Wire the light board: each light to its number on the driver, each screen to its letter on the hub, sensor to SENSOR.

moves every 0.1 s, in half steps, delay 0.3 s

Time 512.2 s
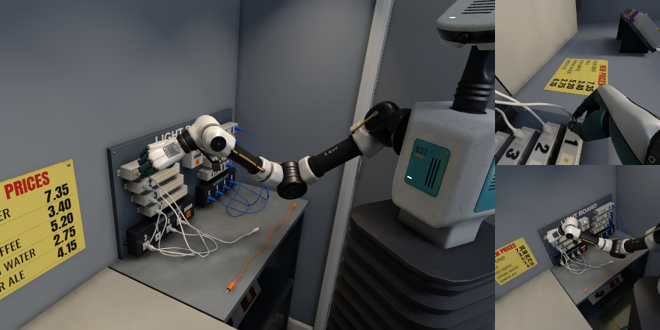C522 R432600462430565529458495410000t517537624i517555626m507544570r490540562l479539556e540608486

R515486491t500498500i500504500
R527478484i500501500
R537470481i500499501
R544462480i500499500
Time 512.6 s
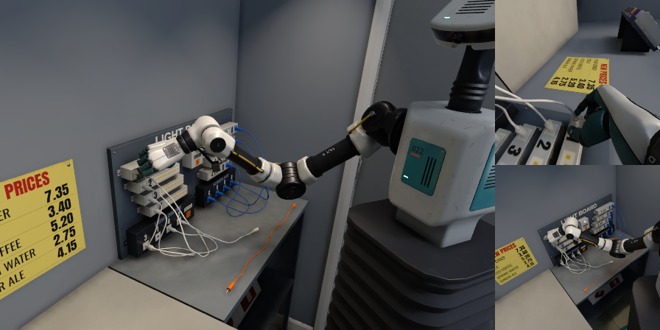C522 R431600463430564530457495410013t515527625i515566625m506544574r490541565l479539559e540608486

R543464482
R529474489
hold
hold
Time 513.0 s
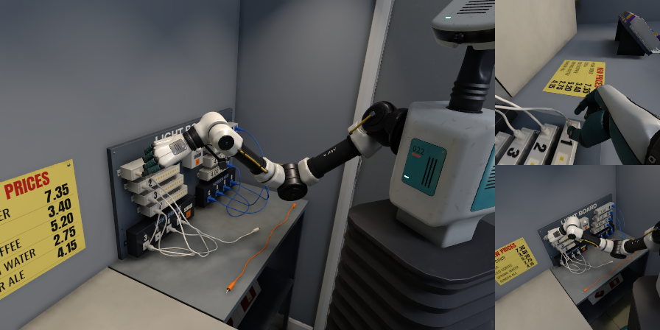C522 R437596460429564530457495410013t515527624i515567626m506544574r490541566l479539560e542609486

hold
hold
R527510499499510497500t500501500
R553524504500520496500t501506499i501495499m500500499l500500499
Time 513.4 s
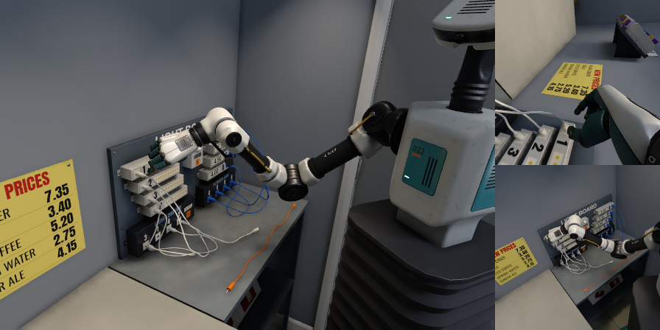C522 R441593458430564530457495410013t515527624i515567625m506544574r490541566l479539560e542610486

R579544516498536495500t500501500i500499500m500500501l501500500
R586554532498546495500t501507499i501494499m500500499r500500499l500500499
R585564545497552492500t499498500i499502500m500500501r500500501l500500501
R574566555499554493500i499501501
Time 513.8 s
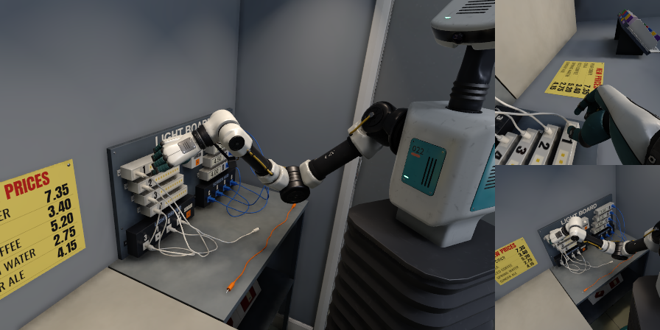C522 R445595459433566534451495413011t515529624i516566625m506544574r490541566l479539560e545612486

R565568560499556493500t499496501r500500501
R560568562500558496500
R558568561500558496500
R558570561500558496500
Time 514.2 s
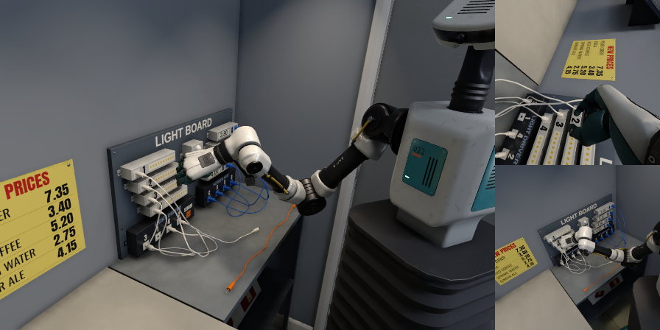C522 R462607467449569552426496433009t515530624i515565625m506543574r490541566l478539560e558622485

R559570559502556496500
R559570559503556497500
R561568556503556497500
R561570556503558497500
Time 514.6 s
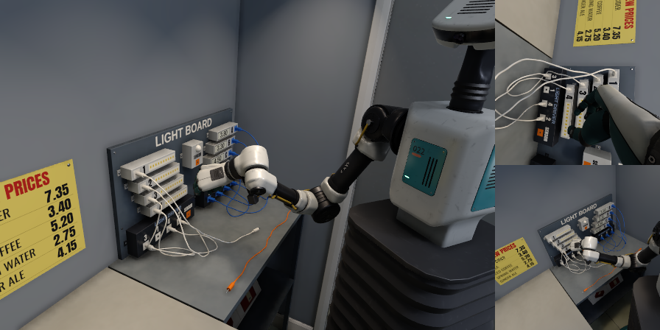C522 R474621480474571566406498465011t515528625i515565626m506543574r490541566l478539560e569627484

R562572552505556498500
R563572550507556499500
R566572547506556501500
R565570547506556501500
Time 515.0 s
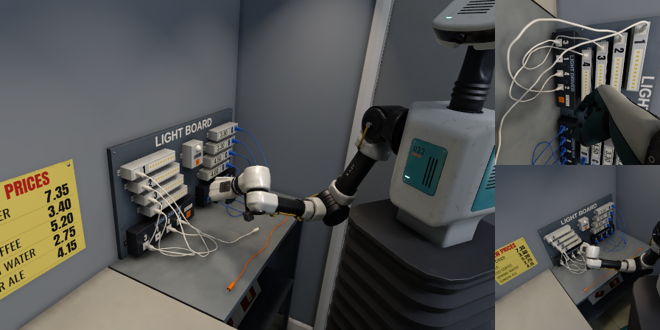C522 R487635492502570571400500503011t515528625i515565626m506543574r490541566l478539560e577629485

R567572546508554501500
R566570543508554501500
R559558535508546501500
R544542524506536501500
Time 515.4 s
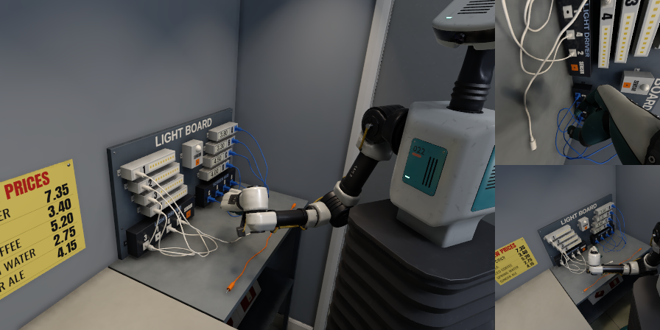C522 R501650501529568568408499540011t515529625i515565626m506543574r490541566l478539560e583630485

R526522511
R510508502502508501500
hold
R499496497500500500500
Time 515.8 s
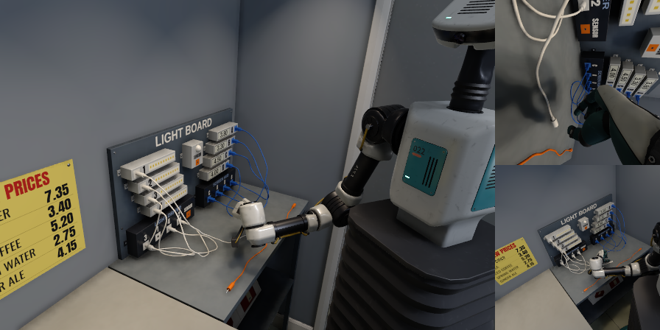C522 R513662508549565559425496566011t515529625i515565626m506543574r490541566l478539560e584630486

hold
hold
R502516505
R505534513
